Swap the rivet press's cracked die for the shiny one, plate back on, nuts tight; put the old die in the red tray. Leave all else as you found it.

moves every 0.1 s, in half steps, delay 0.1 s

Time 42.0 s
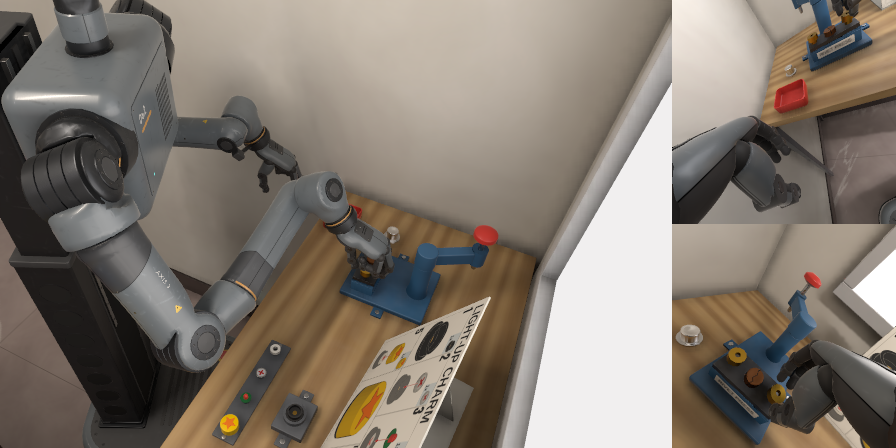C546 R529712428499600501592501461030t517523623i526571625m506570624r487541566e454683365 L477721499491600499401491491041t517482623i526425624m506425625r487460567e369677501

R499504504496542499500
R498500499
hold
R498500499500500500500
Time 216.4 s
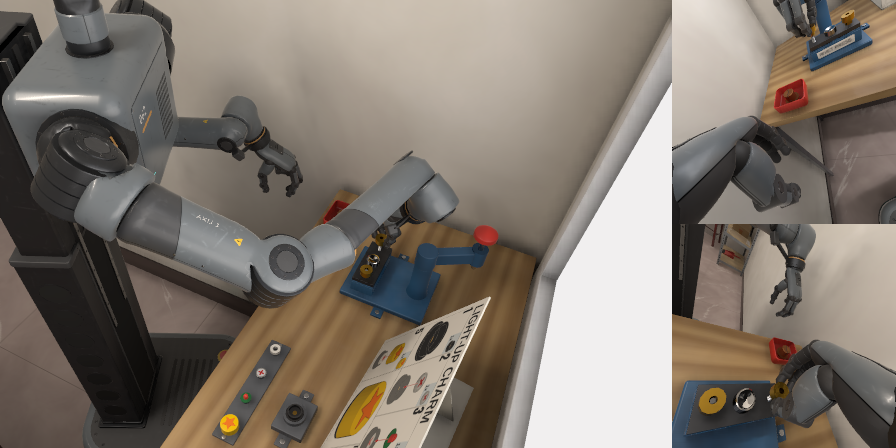C546 R539710447500600500450500587016t517530623i525565625m506562624r486543556e487650372 L477721499491600499401491491041t517482623i526425624m506425625r487460567e369677501

R499508502
R498506499
R498504499
R500502500
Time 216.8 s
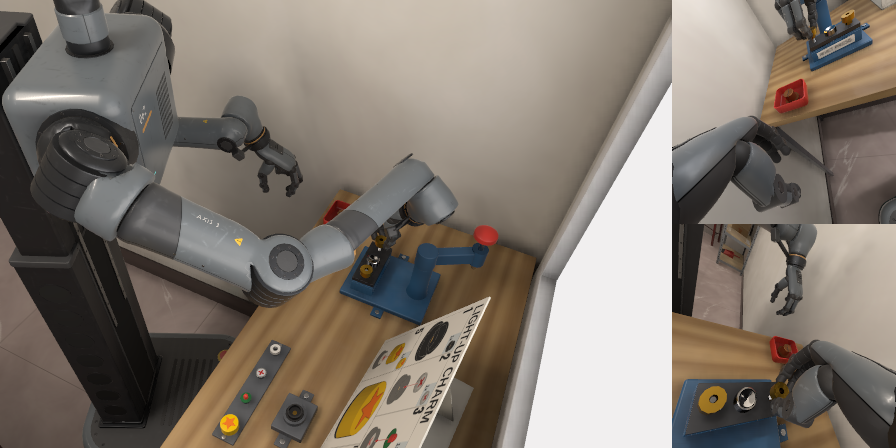C546 R538711447500600500450500587016t517530623i525565625m506562624r486543556e487650372 L477721499491600499401491491041t517482623i526425624m506425625r487460567e369677501

hold
hold
R500502500500502500500t502517495m500494497
R500506500t502518494i499489497m500493497
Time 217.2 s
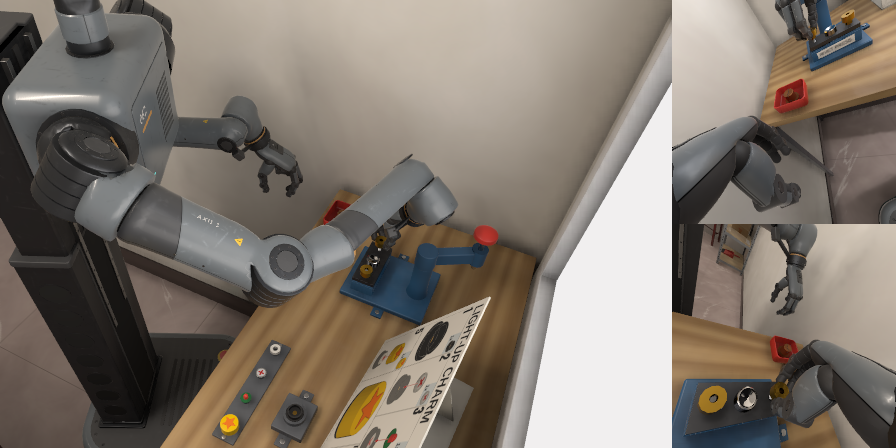C546 R539712448500600500450500587016t517530623i525565625m506562624r486543556e487650372 L477721499491600499401491491041t517482623i526425624m506425625r487460567e369677501

R500508500500502500500
R500506500500506500500
R500504500500532500500
R501502498500560500500
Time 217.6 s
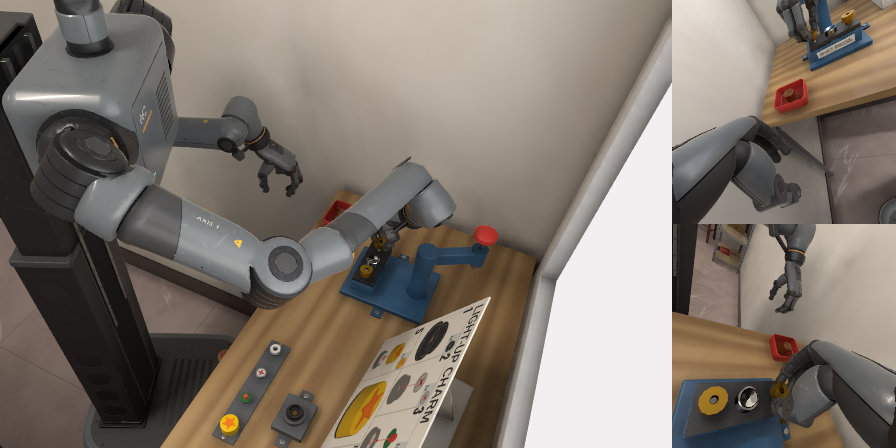C546 R539713448500600500455500589016t517531623i525566625m506562624r486543556e487651372 L477721499491600499401491491041t517482623i526425624m506425625r487460567e369677501

R499500496501584498500
R497500497501596498500e447544433
R497500497502602501500t503521493i499487496m500492496
R497500497502606501500t504523491i499486495m500490495e441562475
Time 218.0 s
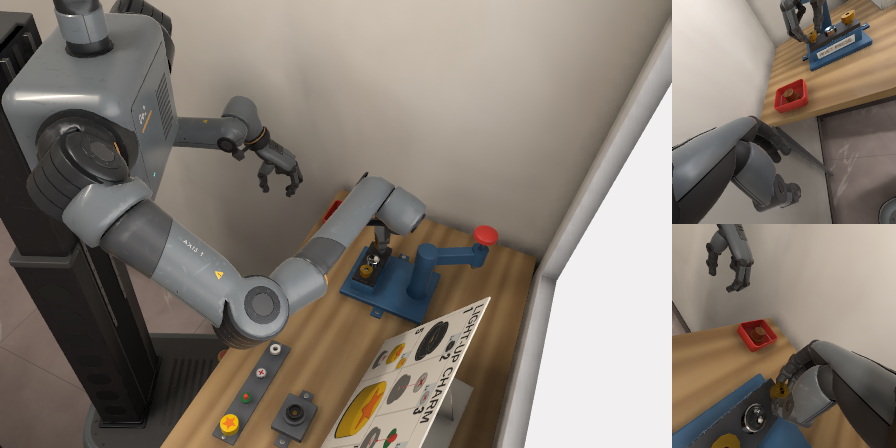C546 R538714447500600499516501599016t516531623i525566625m506562624r486543556e479658359 L477721499491600499401491491041t517482623i526425624m506425625r487460567e369677501

R496500499503608499500t504525491i499485495m500489495
R496500499501614498500
R496500501500620500500
R497500501500622500500
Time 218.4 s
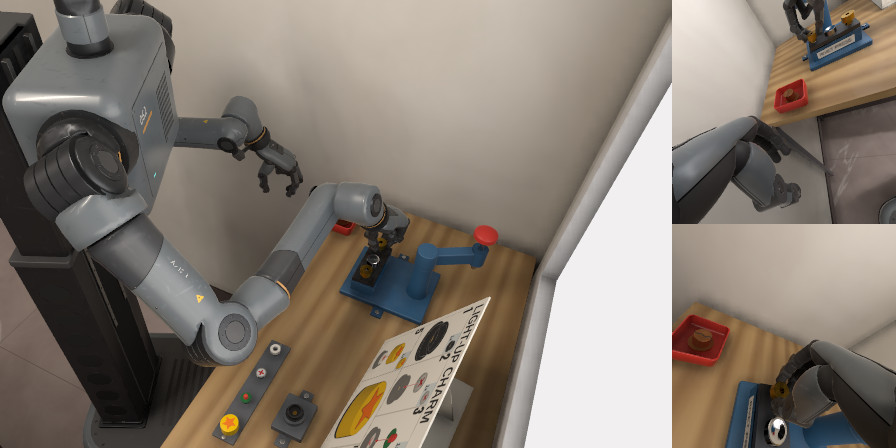C546 R538714447500600500583500556015t517531623i525566625m506562624r486543556e467671358 L477721499491600499401491491041t517482623i526425624m506425625r487460567e369677501

R497500501500622500500e480538599
R497500503499622502500e519500591
R499500502497622501500e534480597
R501500503497622501500
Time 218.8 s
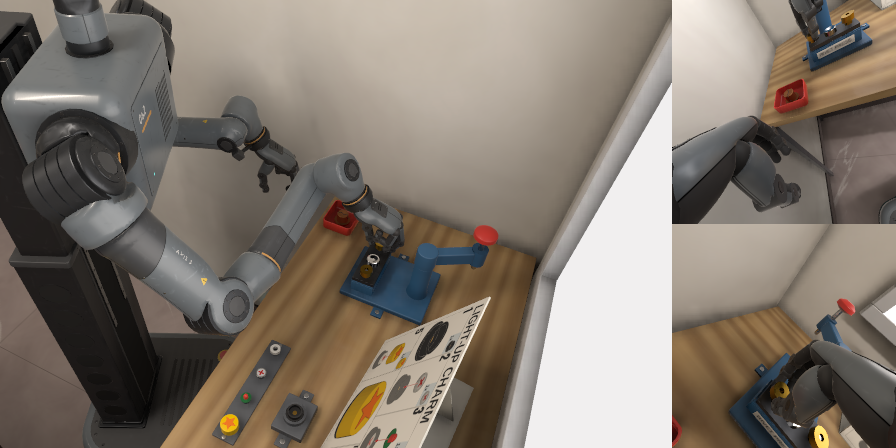C546 R537714447500600502595501470015t517531623i525565624m506561624r486543556e463679376 L477721499491600499401491492041t517482623i526425624m506425625r487460567e369677501

R499500502497600501500
R497500501497554501500
hold
hold
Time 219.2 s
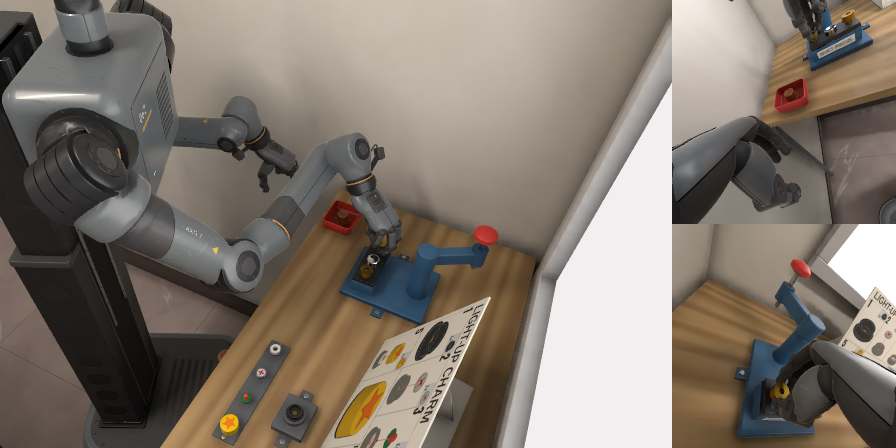C546 R537714447501600501564500423015t516531623i525565624m506561624r486543556e465676395 L477721499491600499401491491041t517482623i526425624m506425625r487460567e369677501

Rt505523491m500491496
R502498501t502513496i499493498m500495498
R504498501t500501500i500499500m500499500
R504494501t500499500i500501500m500501500
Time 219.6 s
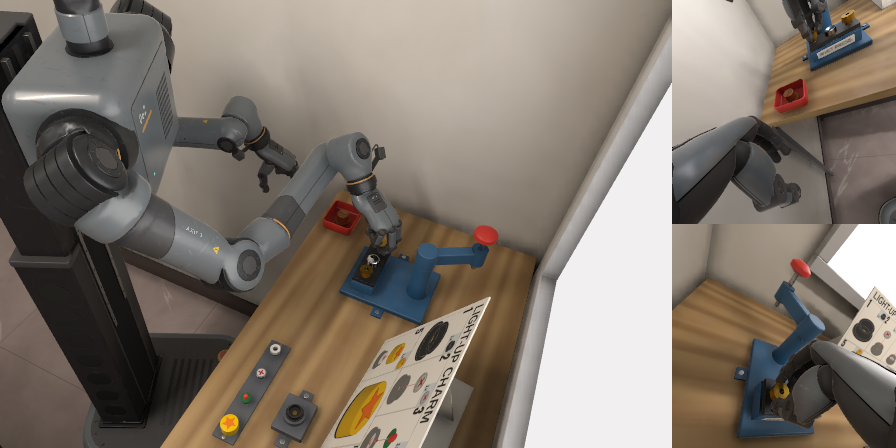C546 R537714447500600500564500423016t516530623i525565624m506561624r486543556e466676396 L477721499491600499401491491041t517482623i526425624m506425625r487460567e369677501

R503492503t500499500i500502500m500502500e509494499
R501490503500486500500t500499500i500502500m500502500
R500492500498458499500t500499500i500503500m500502500
R500496500498428499500t501494500i500505500m500506500r500499503
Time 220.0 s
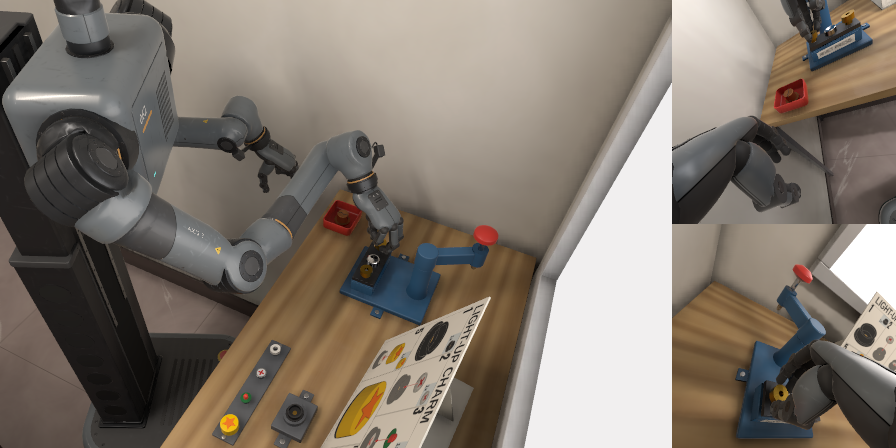C546 R538712448500600500570500429022t516527624i525567625m506564625r486543556e467675394 L477721499491600499401491491041t517482623i526425624m506425625r487460567e369677501

R499500497500402500500t501495500i500503500m500508500r500499505e501506394
R497502497500386500500t501497500r500499505
R497502497500378500500m500502500r500499505
R498500499500378500500r500499505e511462391
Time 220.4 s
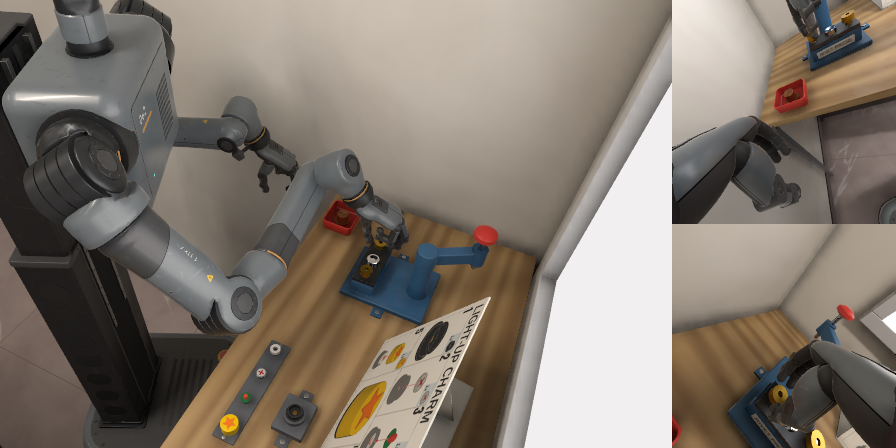C546 R538712448500600500600500494032t517523624i526571625m506572625r487542561e467676375 L477721499491600499401491491041t517482623i526425624m506425625r487460567e369677501

R498498499500378500500r500499505
R500498500500384500500
R503498499502392501500
R503498499501398503500
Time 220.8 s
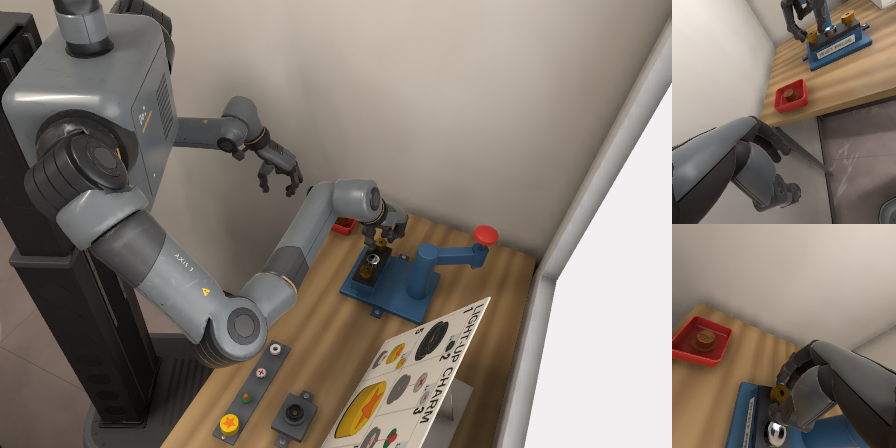C546 R537712448501600499568500573031t517523624i526571625m506571624r487541566e471666355 L477721499491600499401491491041t517482623i526425624m506425625r487460567e369677501

R503500497499402502500
R504498499500404500500
R504500501501400503500
R501502503501394503500
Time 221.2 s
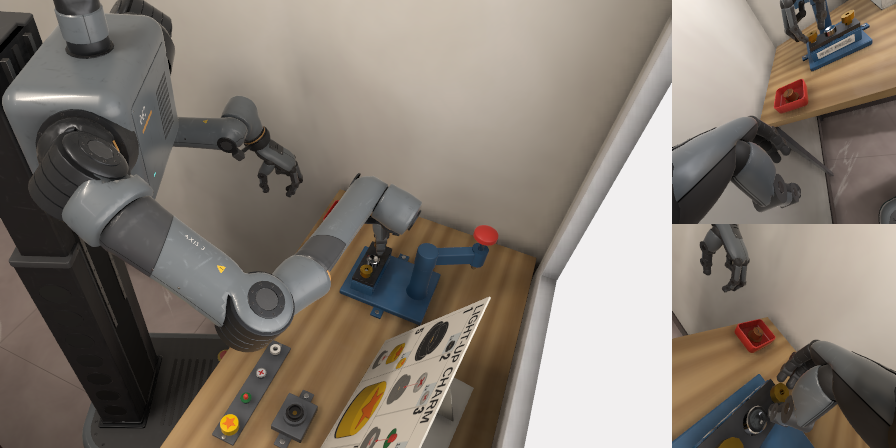C546 R538712447502600499502501600031t517523624i526571625m506571624r487541566e481652355 L477721499491600499401491491041t517482623i526425624m506425625r487460567e369677501

R501502504501408503500
R499500504501448503500
hold
R499498497500498500500
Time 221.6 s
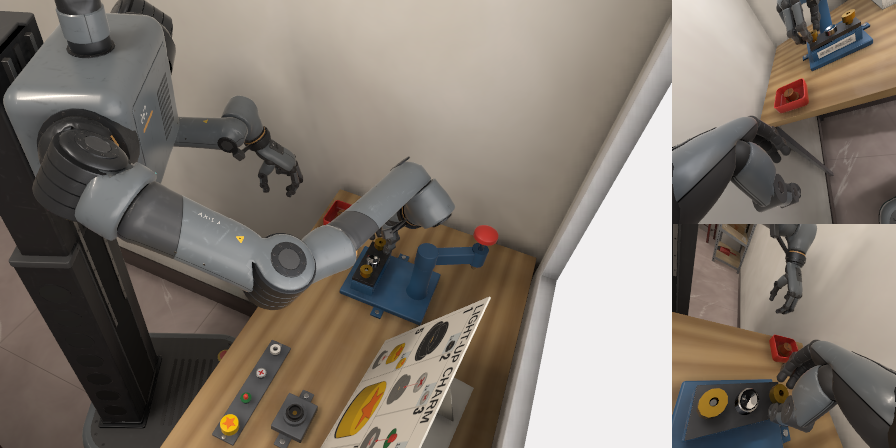C546 R538713448500600501452500588031t517523624i526571625m506571624r487541566e488648370 L477721499491600499401491491041t517482623i526425624m506425625r487460567e369677501

hold
hold
R500504500t500505500i500496500m500496500
R500506500t500506500i500495500m500495500
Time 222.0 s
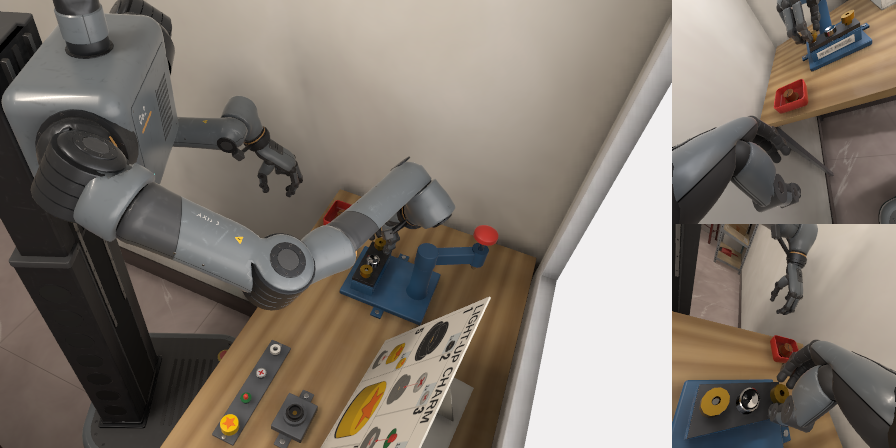C546 R538713447500600501452500587031t517523624i526570625m506571624r487541566e488648370 L477721499491600499401491491041t517482623i526425624m506425625r487460567e369677501

R500504500i500495500m500495500
R500502500t500505500i500495500m500495500
Rt500500499i500495500m500495500
R499502502500504500500t500501500i500499500m500499500
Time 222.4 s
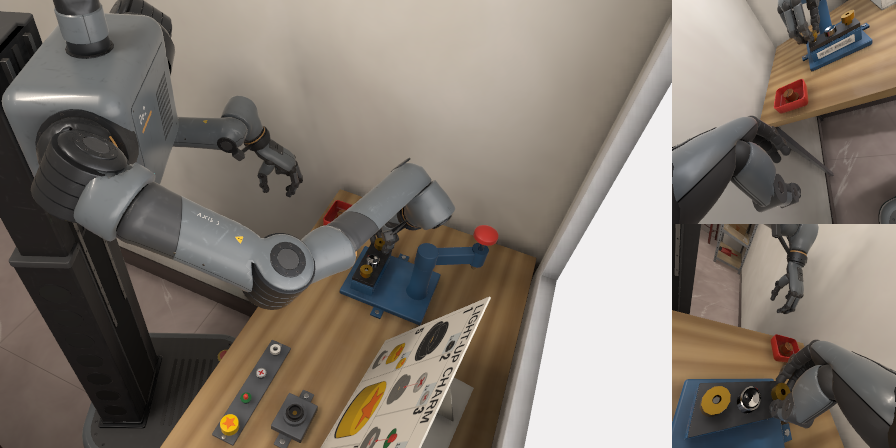C546 R538714447500600501452500588021t517528624i525566625m506566625r487541566e488648371 L477721499491600499401491491041t517482623i526425624m506425625r487460567e369677501

R500502500500530500500t501511497i500495498m500496498r500500499
R501502498500560500500t502523493i499491497m500493496r500500497
R499502497500582500500t503529490i499488496m500489495
R498502499500594500500i499487496m500488495r500500497e457534434
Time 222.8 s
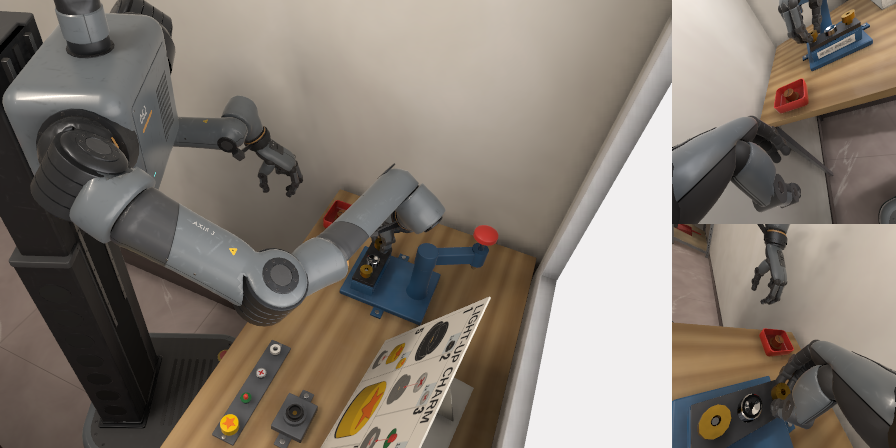C546 R538714447500600500472500596018t516529623i525564624m506564624r487541565e485650364 L477721499491600499401491491041t517482623i526425624m506425625r487460567e369677501

R497500501502600501500r500500497e448550450
R497500501502600501500
R499500502502602501500r500500497
R499500502500610500500
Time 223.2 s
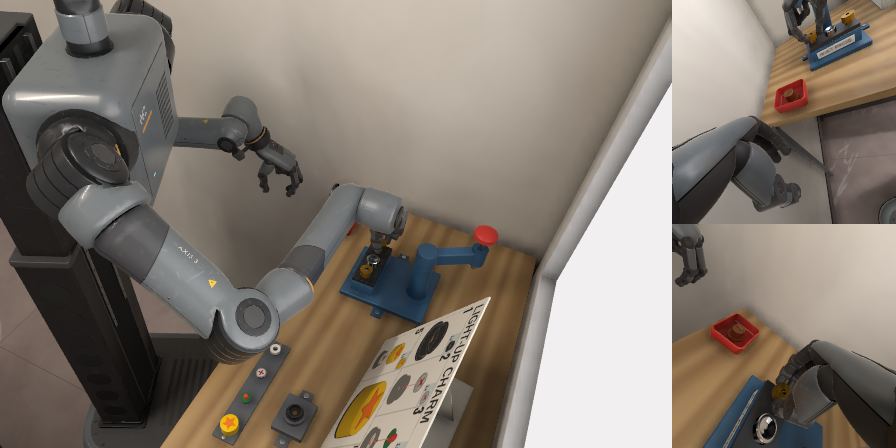C546 R538714447500600500550500587017t515531623i525564625m506564624r487541561e476659354 L477721499491600499401491491041t517482623i526425624m506425625r487460567e369677501

R499500502500620500500t506525491r500501497
R501500503501622498500
R502500501501622498500
R502500501500624500500t505526490r500501498e491530609
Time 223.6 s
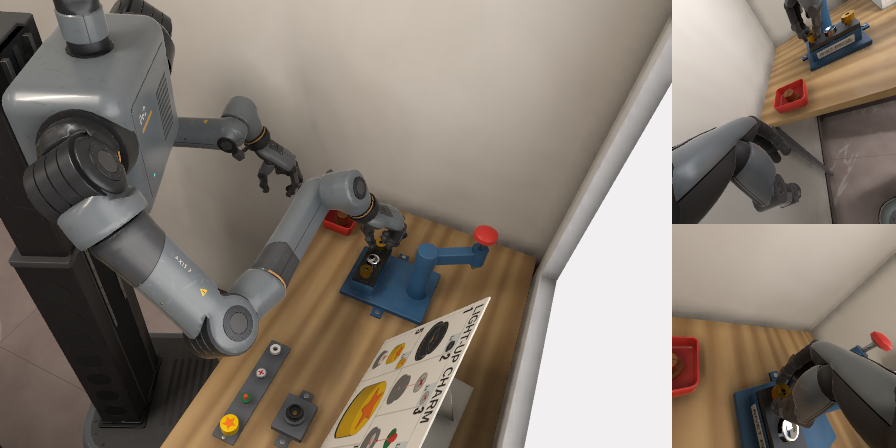C546 R538714448500600501598500519017t516530623i525564625m506564624r487541558e467673363 L477721499491600499401491491041t517482623i526425624m506425625r487460567e369677501

R502500501499624502500e505508618
R504500499497622501500
R503500499497608501500
R500500500497564501500
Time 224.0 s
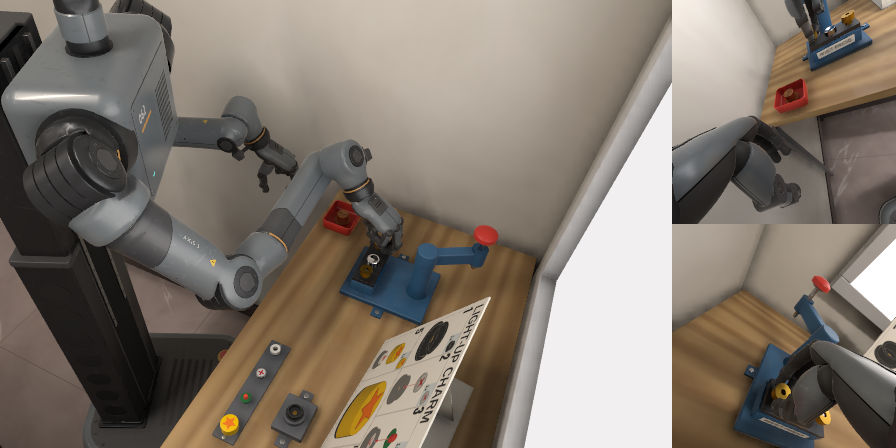C546 R538714448500600502577501436017t516530623i525563624m506563624r486542556e466677387 L477721499491600499401491491041t517482623i526425624m506425625r487460567e369677501

hold
hold
hold
R501498498t504518494i499492497m500492497
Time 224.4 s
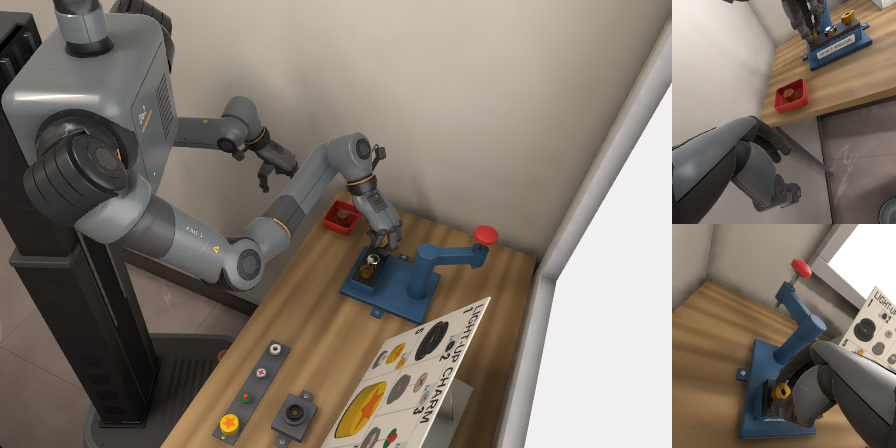C546 R538714448501600501564500423017t516530623i525564624m506563624r486542556e466676396 L477721499491600499401491491041t517482623i526425624m506425625r487460567e369677501

R501496498t501504499i500498499m500498499
R501492498t500499500i500501500m500501500
R500488500500496500500t500499500i500501500m500502500
R500490500498470499500t500499500i500502500m500502500e506504466
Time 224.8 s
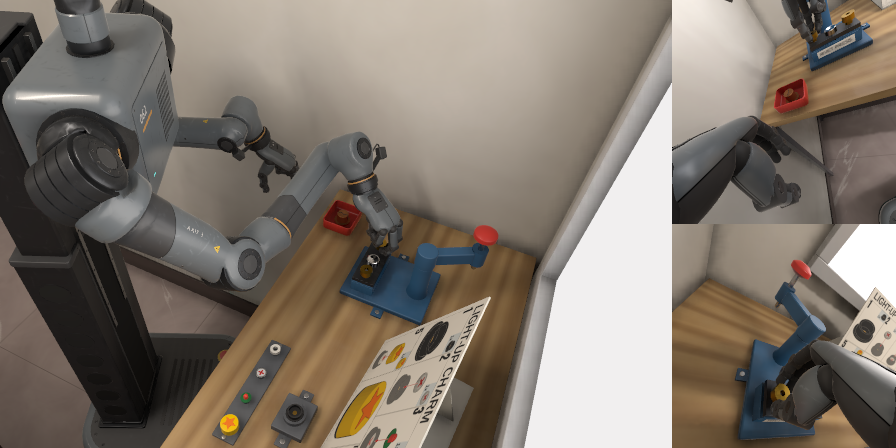C546 R538713448500600501564500423020t516527624i525565624m506565624r486542556e466675396 L477721499491600499401491491041t517482623i526425624m506425625r487460567e369677501

R498494499498440499500t500499500i500503500m500502500e505510432
R497498497499410502500t500495500i500505500m500505500r500499502
R497500497499390502500t501495499m500504500r500499505
R499502497500380500500t501497500i500503500r500500506e502484380
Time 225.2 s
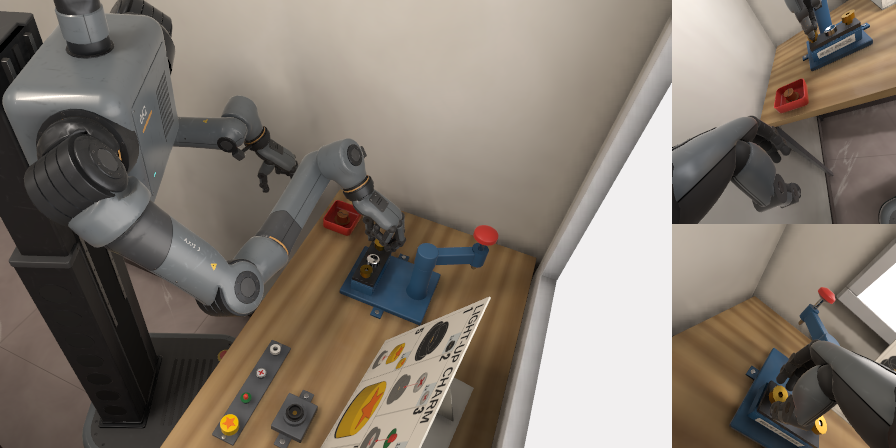C546 R538712448500600500593500464027t516525624i525569624m506569624r487542557e466677384 L477721499491600499401491491041t517482623i526425624m506425625r487460567e369677501

R498502499500378500500m500501500r500499506
R498500499500378500500r500499505
R498500499500380500500r500499504e530438420
R501498498502386501500
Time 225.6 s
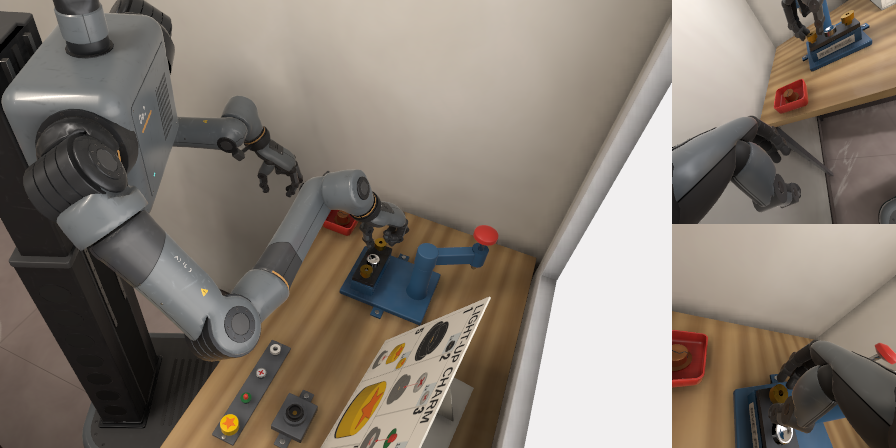C546 R538712448500600499592500540031t516523624i526570624m506570624r487541564e468671361 L477721499491600499401491492041t517482623i526425624m506425625r487460567e369677501

R503498499502394501500
R503498499502400501500
R503500499499404502500
R504498499499402502500
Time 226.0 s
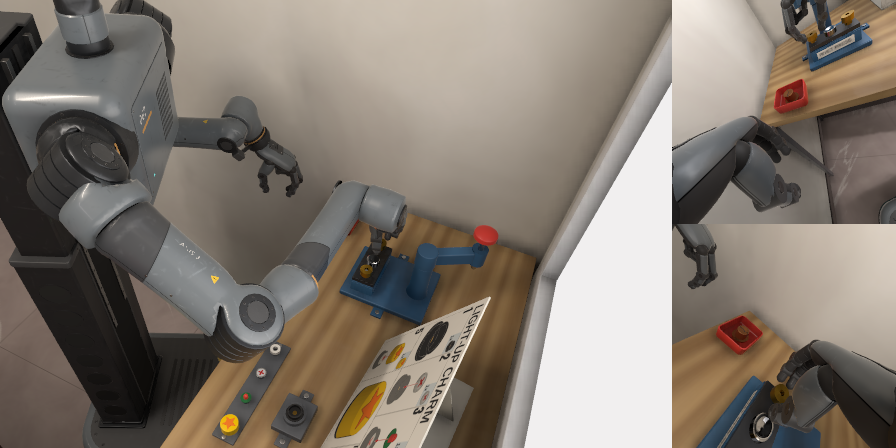C546 R538712447501600499527501596031t516523624i526571624m506570624r487540566e478656353 L477721499491600499401491491041t517482623i526425624m506425625r487460567e369677501

R503502503499396502500
R501504504502396501500
R499502504502430501500
R497500501501472503500
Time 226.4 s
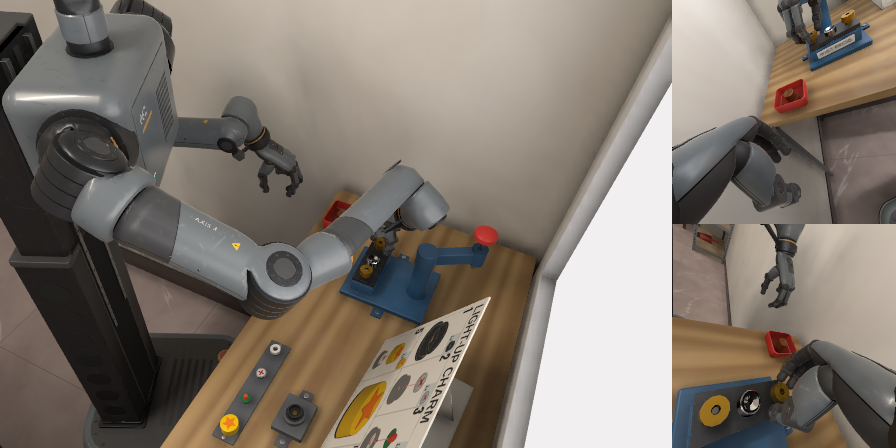C546 R538713447501600500456500590031t516523624i526571624m506570624r487540566e487649367 L477721499491600499401491491041t517482623i526425624m506425625r487460567e369677501

hold
hold
hold
R501500503
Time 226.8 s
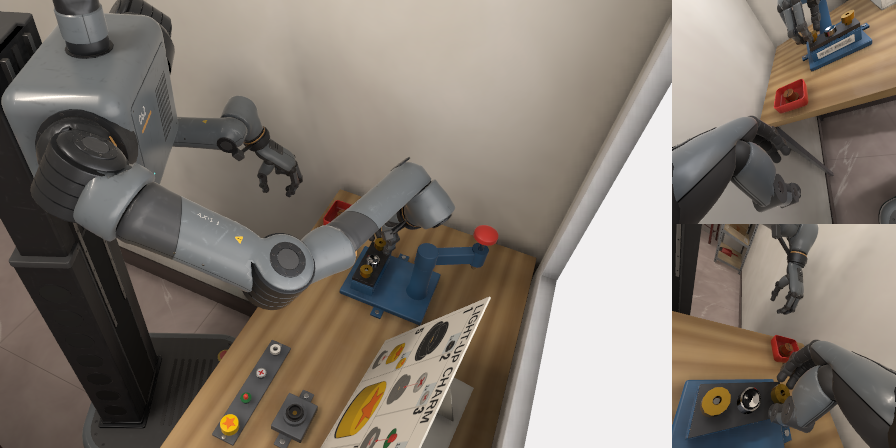C546 R538713447500600501452500587031t516523624i526571624m506570624r487540566e488648370 L477721499491600499401491491041t517482623i526425624m506425625r487460567e369677501

Rt500506500i500496500m500495500
R499502502
R498504499i500496500
Rt500505500i500496500m500495500
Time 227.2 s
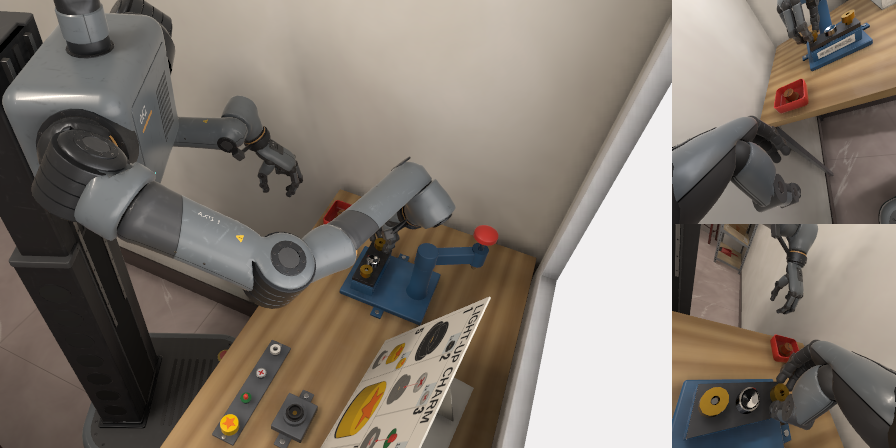C546 R538713448500600500452500588023t516527624i525567624m506566624r487540566e488648371 L477721499491600499401491491041t517482623i526425624m506425625r487460567e369677501

R500502500t500499500i500496500m500495500
Ri500501500m500498500
R500502500500514500500t501510497i500496499m500497498r500500499
R501502498500542500500t502522494i499492498m500494497r500500497
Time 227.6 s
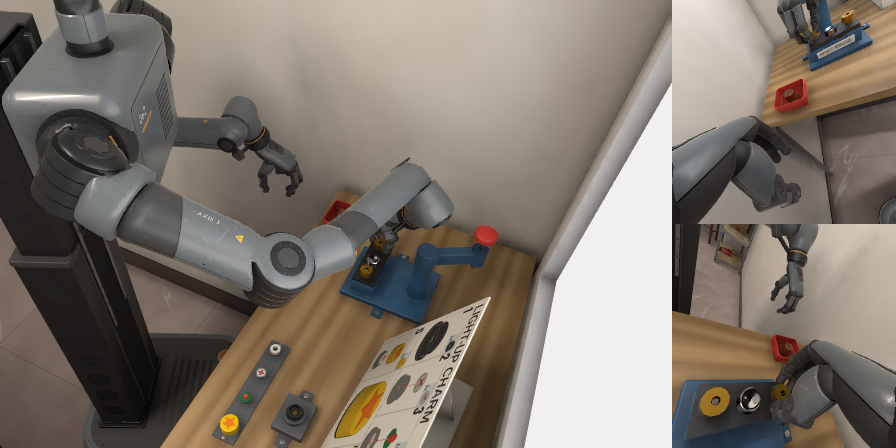C546 R538714448500600500453500588021t516527624i525566625m506563625r487540566e488648371 L477721499491600499401491491041t517482623i526425624m506425625r487460567e369677501

R501502498500570500500t503523493i499490497m500493497
R498502499500588500500i499490497m500493497r500500497e464524428
R496502499500596500500t504523492i499488496m500491496r500500497e451544440
R497500501502600501500t504525491i499486496m500490496
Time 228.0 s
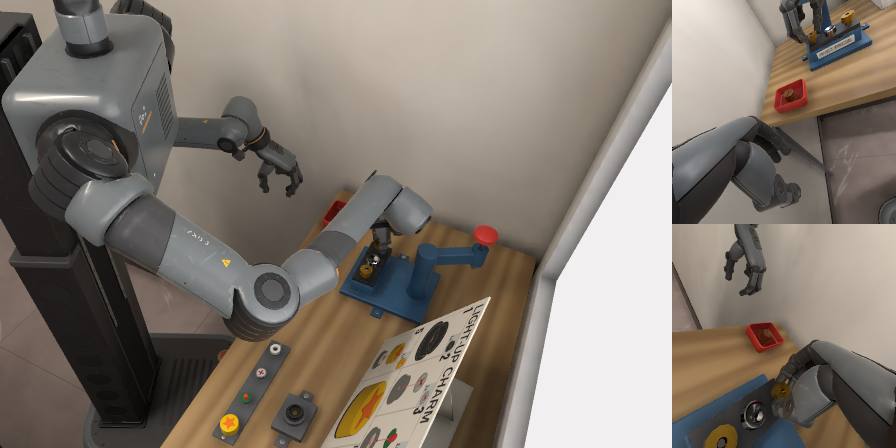C546 R538714447500600499504501600016t516531623i525566625m506563624r487541563e483652359 L477721499491600499401491491041t517482623i526425624m506425625r487460567e369677501

R497500501503600499500r500500497e446560479
R497500503501606498500r500500497
R497500503500614500500
R499500502500620500500i499486495r500501498
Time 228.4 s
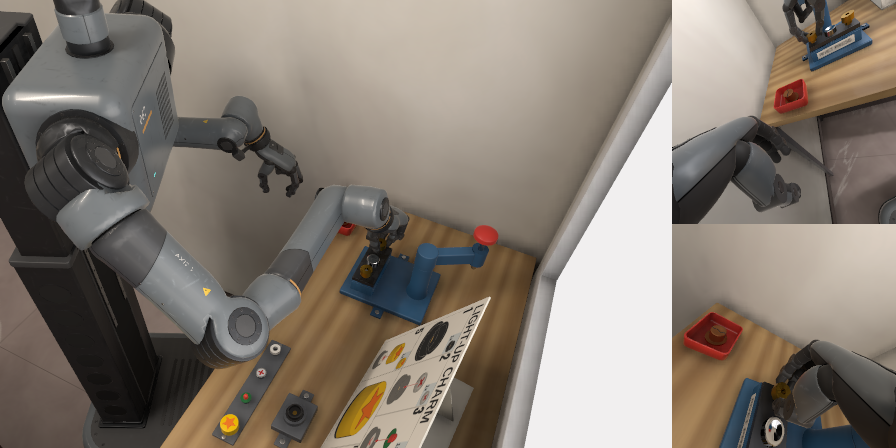C546 R538714447500600500572500569016t515531623i525565625m506563624r487541559e472664355 L477721499491600499401491491041t517482623i526425624m506425625r487460567e369677501

R501500503501622498500
R501500503501622498500
R501500503500622500500t506525491r500501499e501518611
R502500501497624501500
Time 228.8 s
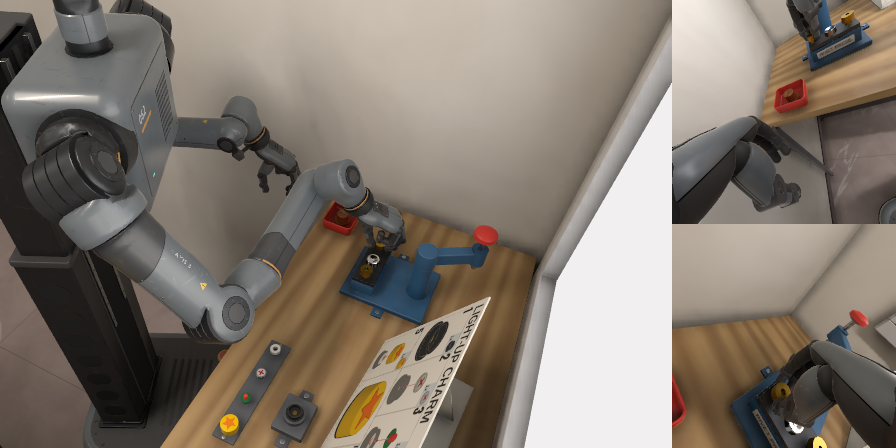C546 R538714448500600502599500487016t515531623i525565624m506563624r487542558e464677371 L477721499491600499401491491041t517482623i526425624m506425625r487460567e369677501

R504500501497622501500e510486629
R502500501497590501500
R500500500498542499500
R500500500498512499500
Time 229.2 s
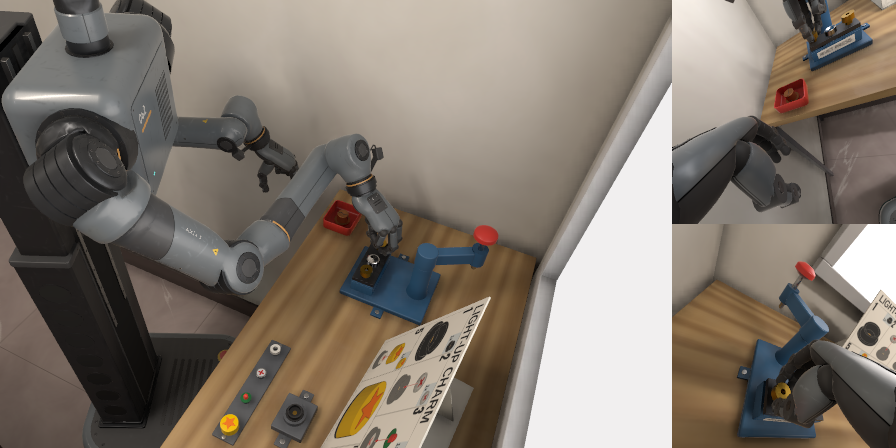C546 R538714448500600501565500424016t515531623i525565624m506562624r487542557e466676394 L477721499491600499401491491041t517482623i526425624m506425625r487460567e369677501

hold
Rt506524491i499488496m500491496r500501499
R502498501t503512496i499494498m500496498
Rt499500500i500499500m500500501r500499500
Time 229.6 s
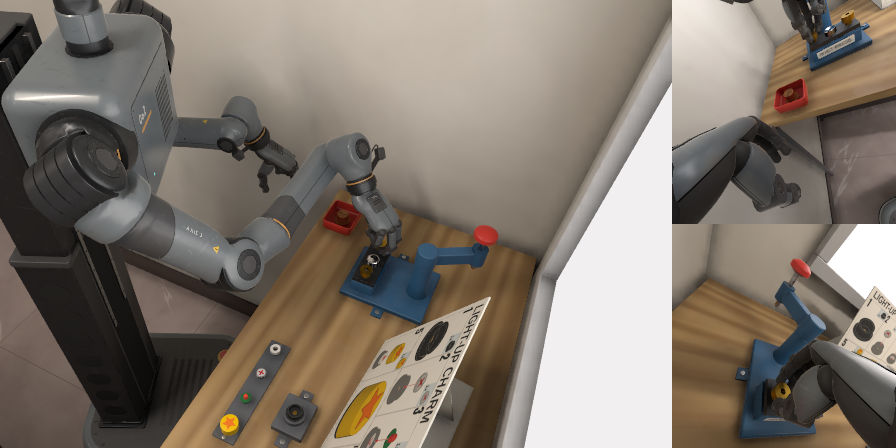C546 R537714448501600500564500423016t516531623i525565624m506562624r486543557e466676396 L477721499491600499401491491041t517482623i526425624m506425625r487460567e369677501

R502494501t500499500i500501500m500501500r500499501
R502490501t500499500i500502500m500502500
R500490500499480502500t500499500i500502500m500502500
R500492500499452502500t500498500i500503500m500503500
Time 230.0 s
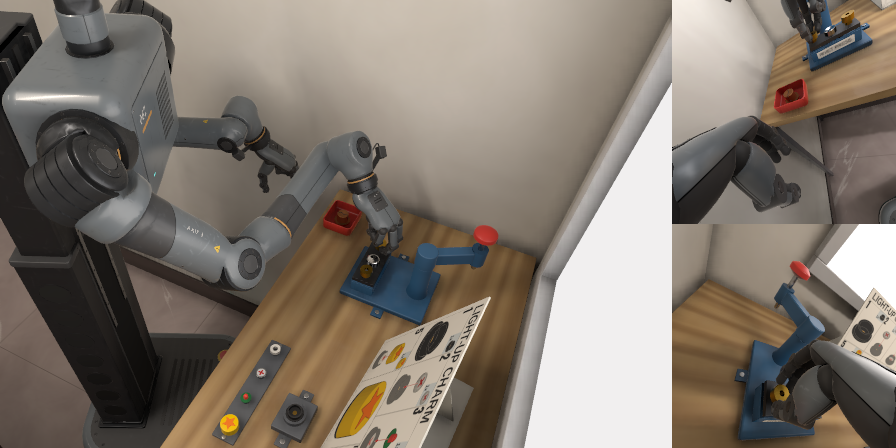C546 R538713448501600500565500424021t515527624i525567624m506565624r487542557e466675396 L477721499491600499401491491041t517482623i526425624m506425625r487460567e369677501

R499496497500420500500t501494500i500504500m500506500r500499504e501510413
R499500497500396500500t502495500i500503500m500506500r500499505
R497502497498384499500m500504500r500499505e502492380
R496500499498380499500m500501500r500499505
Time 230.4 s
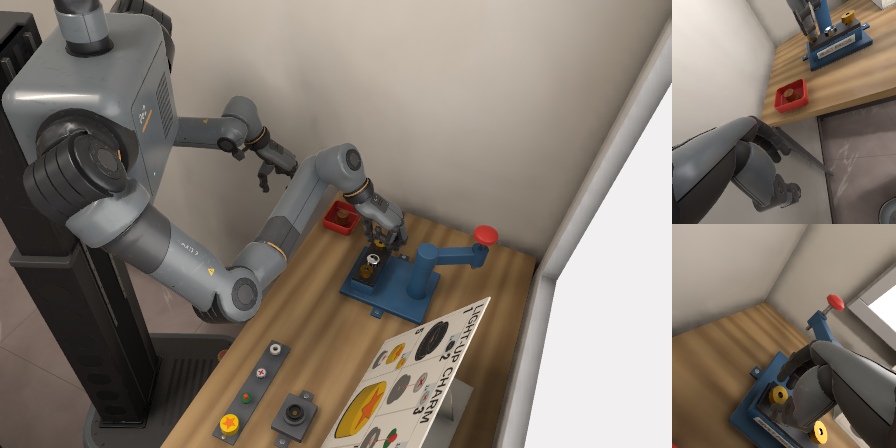C546 R538712448500600500597500477031t516523624i526571624m506571624r487541561e466677380 L477721499491600499401491491041t517482623i526425624m506425625r487460567e369677501

R498500499500378500500r500499504
R500500500502378501500r500500503e525444409
R501498498502384501500r500500502
R501498496500390500500t500501500
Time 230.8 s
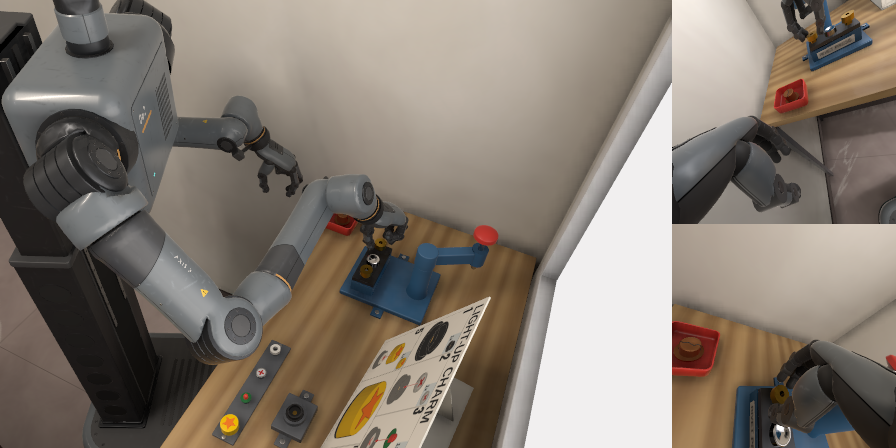C546 R537712448501600499579500561032t517522624i526571624m506571624r487540566e469669358 L477721499491600499401491491041t517482623i526425624m506425625r487460567e369677501

R503498499500394500500
R504498499499398502500
R504498499499400502500e545458541
R502502501501396503500
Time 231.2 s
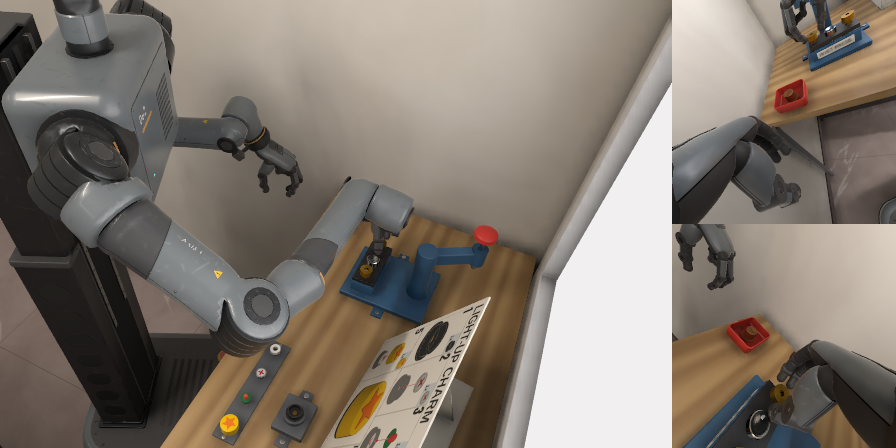C546 R538712447501600499523501597031t517523624i526571624m506571624r487540567e479654354 L477721499491600499401491491041t517482623i526425624m506425625r487460567e369677501

R501506503501392503500
R501502503501422503500
R499500504501466503500
hold
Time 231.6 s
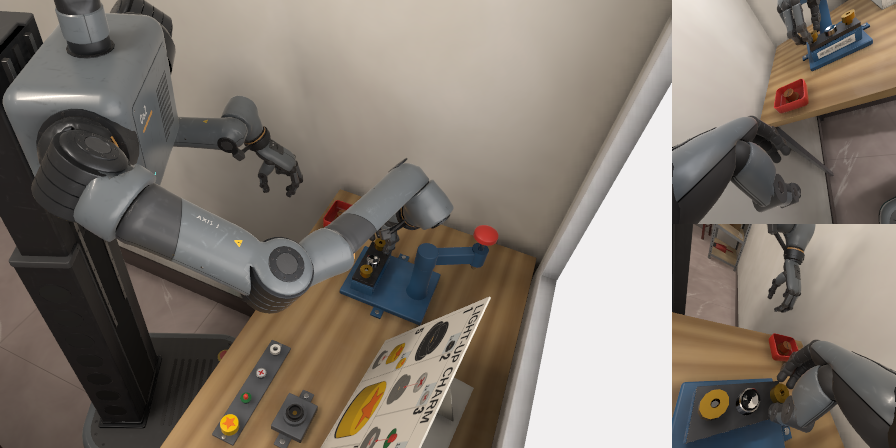C546 R538713448500600500453500588031t517523624i526571624m506571624r487540567e487649369 L477721499491600499401491491041t517482623i526425624m506425625r487460567e369677501

hold
R499498497500500500500
R500500500
Rt500504500i500497500m500496500
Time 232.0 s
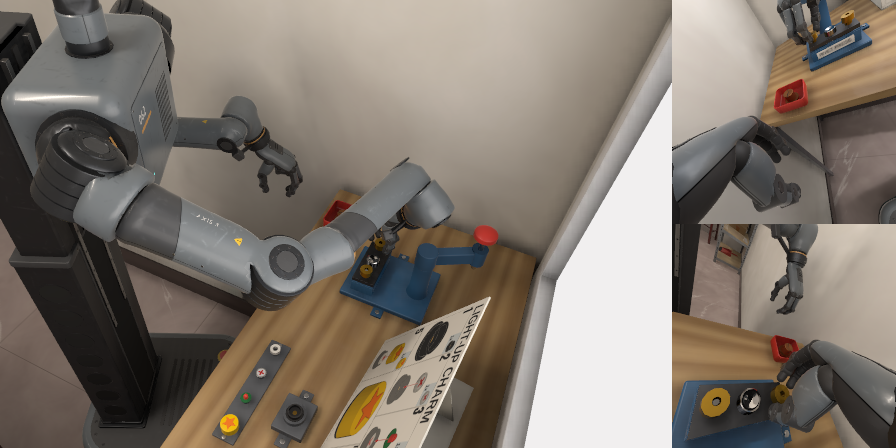C546 R538713447500600501452500588031t517523624i526571624m506571624r487540567e487649371 L477721499491600499401491491041t517482623i526425624m506425625r487460567e369677501

R500504500t500505500i500496500m500495500
Rt500505500i500496500m500495500
R500504500t500501500i500496500m500495500
Rt500499500i500496500m500495500
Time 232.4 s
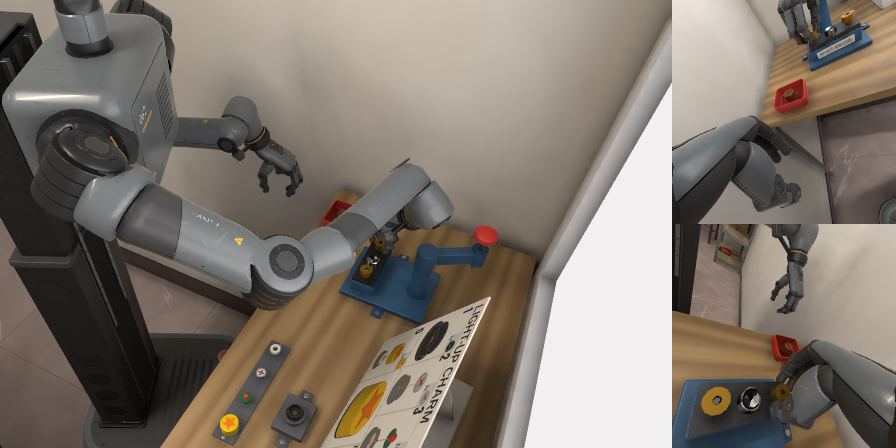C546 R538714447500600501452500588022t517527624i525567624m506566625r487540567e487649371 L477721499491600499401491491041t517482623i526425624m506425625r487460567e369677501

Ri500496500m500495500
R500500500498508499500t500502500i500499500m500499500
R501500498500536500500t501513497i500496499m500496498r500500499
R499502497500564500500t502524493i499492497m500492496r500500497
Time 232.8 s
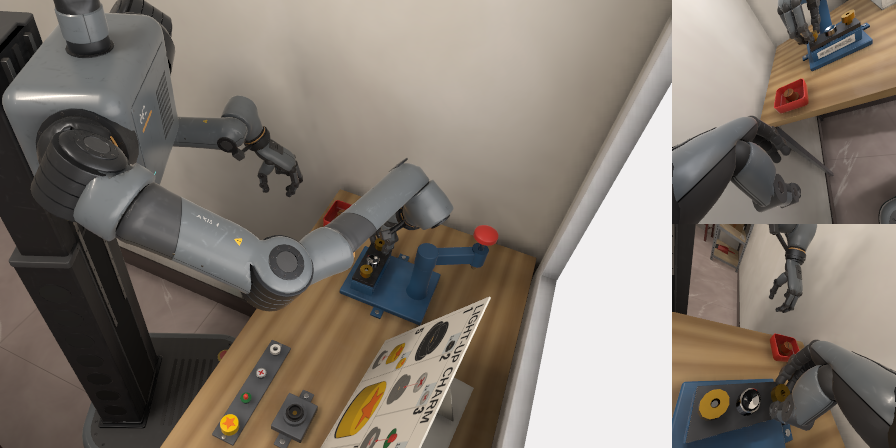C546 R538714448501600500457500590021t517526624i525564625m506563625r487540567e487650370 L477721499491600499401491491041t517482623i526425624m506425625r487460567e369677501

R499502497500586500500t503528490i499488496m500488494
R498502499500596500500r500500497e454536437
R497500501502600501500t504526491i499487496m500486494r500500497
R497500501503600499500r500500497e447558475
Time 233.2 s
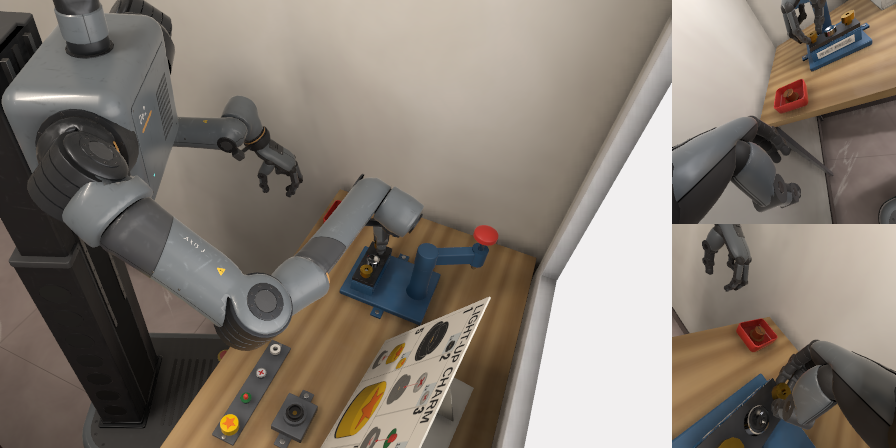C546 R538714447500600499519501598017t516530623i525564624m506564624r487540563e480655357 L477721499491600499401491491041t517482623i526425624m506425625r487460567e369677501

R497500501503604499500i499487496r500500497
R497500501502612501500
R499500502500620500500r500501497
R499500502500622500500
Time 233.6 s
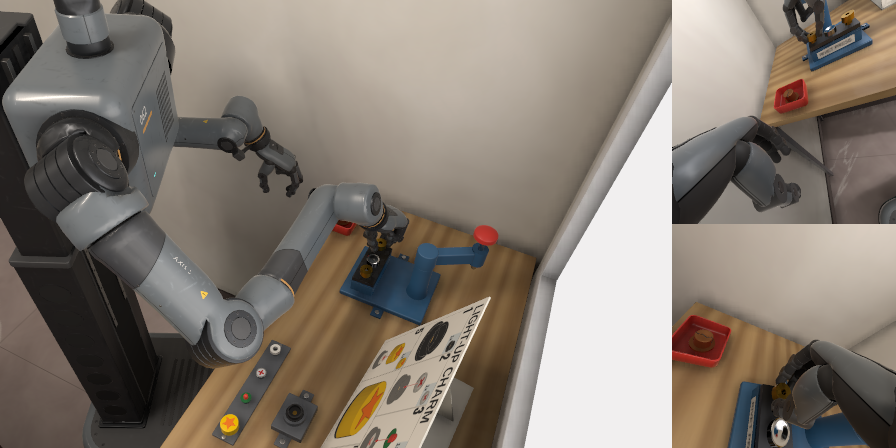C546 R538714447499600501583500556017t516530623i525564624m506564624r487540560e469668357 L477721499491600499401491491041t517482623i526425624m506425625r487460567e369677501

R501500503498622499500
R501502503498622499500r500501498e498520609
R502500501498622499500
R502500501498622499500e509488624
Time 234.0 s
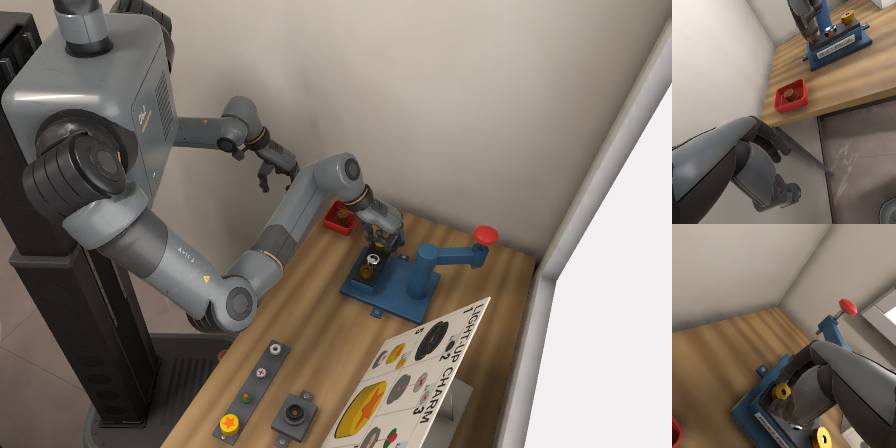C546 R538714448500600501595500470017t516529623i525563624m506563624r487542557e464678376 L477721499491600499401491491041t517482623i526425624m506425625r487460567e369677501

R500500500497600501500e514478600
R500500500497554501500
hold
hold
